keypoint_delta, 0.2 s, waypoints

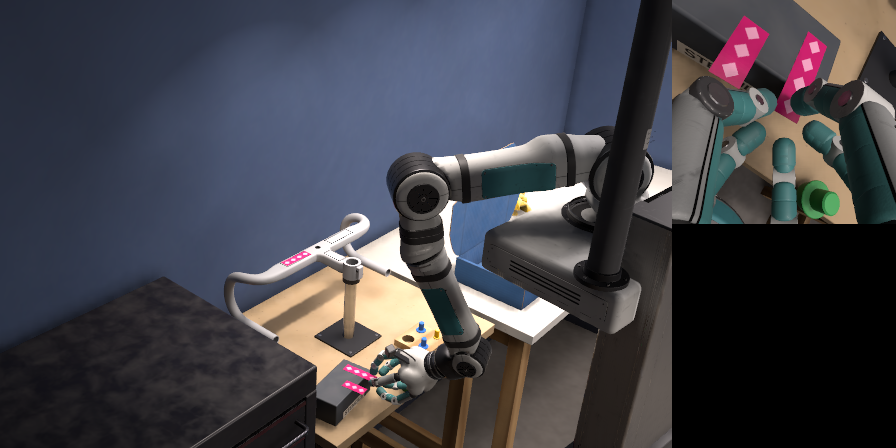R 144 1185 1482, -67 61 43, 67 24 70, 28, tips 0 -22 147, 21 -7 147, 13 18 146, -13 17 146, -21 -6 146. Base. Camera 1251, 2 47 88, 100 -4 0

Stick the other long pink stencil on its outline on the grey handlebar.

R489501507497499497503501503t500499500i500500500m500500500r500499499l500499501 B500500500
